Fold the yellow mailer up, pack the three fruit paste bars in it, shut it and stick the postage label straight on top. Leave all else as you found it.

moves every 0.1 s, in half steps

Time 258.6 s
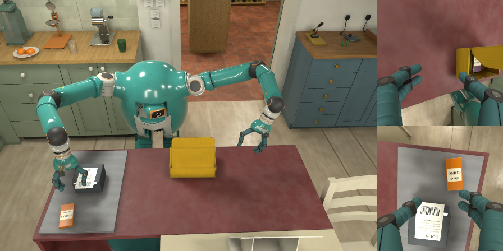C540 R381741441504599485402501480068t500457645i512542647m488542646e348692518 L569739498460590484408460506068t500543645i512458647m488459647e586687582

R423504432496496501500
R444540449494496500500
R469572471494496500500
R487558488496498501500
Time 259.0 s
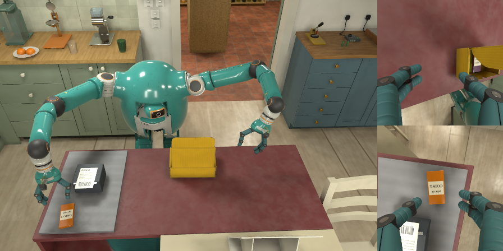C540 R369749431505598483403501477068t500457645i512542647m488542646e352697514 L569739498460590484408460506068t500543645i512458647m488459647e586687582

R496520496
hold
hold
R509532510
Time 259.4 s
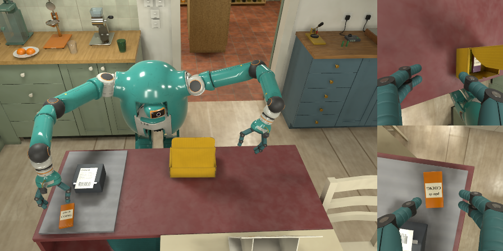C540 R369752430505598481403500477068t500457645i512542647m488542646e351699514 L569739498460590484408460506068t500543645i512458647m488459647e586687582

R520562520
R520576522
R519568518e486518505
R509556510
